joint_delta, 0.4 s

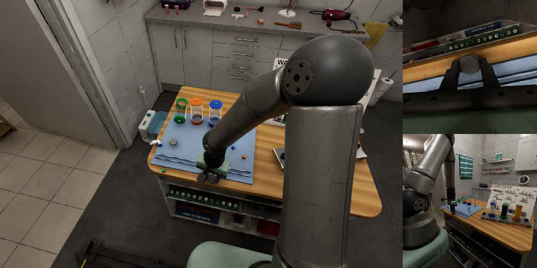R joints -12 31 23 130 -30 24 70, 365 205 25, 0 0 -100, 17 98 0, 35. Torso joints 506. Base. Camera 8 167 713, 63 14 -77, 22 -98 0

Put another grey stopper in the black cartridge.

R591434573497561573420495 B500500500
